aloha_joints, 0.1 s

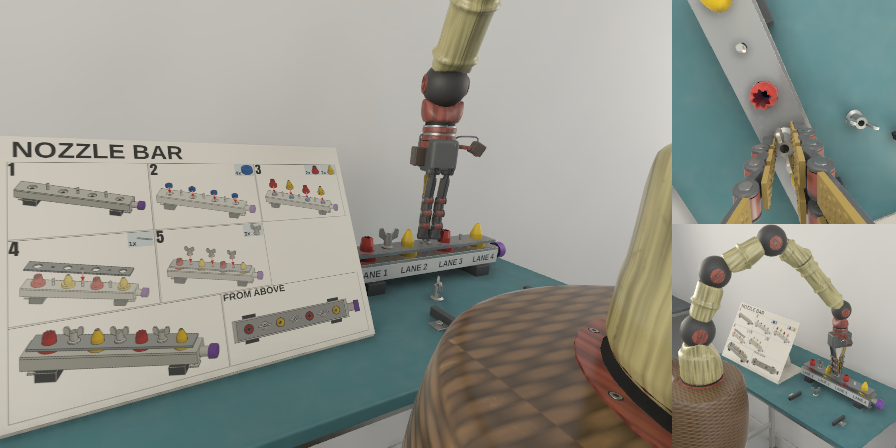R joints 20 20 34 86 0 39 -93, 579 -200 109, 0 0 -100, -96 29 0, 13. Torso joints 282. Base. Camera 0 247 289, 89 -37 -25, -37 -93 6
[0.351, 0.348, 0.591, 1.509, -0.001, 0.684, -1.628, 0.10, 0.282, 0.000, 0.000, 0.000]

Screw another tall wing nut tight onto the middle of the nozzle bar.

[0.350, 0.348, 0.591, 1.508, -0.003, 0.687, -1.134, 0.06, 0.282, 0.000, 0.000, 0.000]
